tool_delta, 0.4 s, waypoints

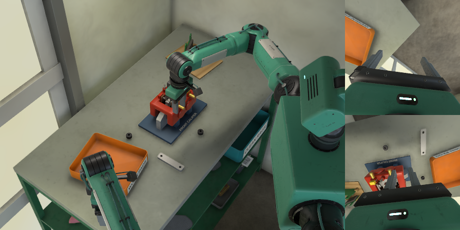R 24 1218 1132, 0 100 0, -58 0 -81, 35. L -207 1213 710, 0 100 0, -6 0 -100, 110. Base. Camera 1415, 0 74 67, 100 0 0

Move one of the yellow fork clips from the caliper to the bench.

R450370501500500500500 L500500500500500500500 B500500500
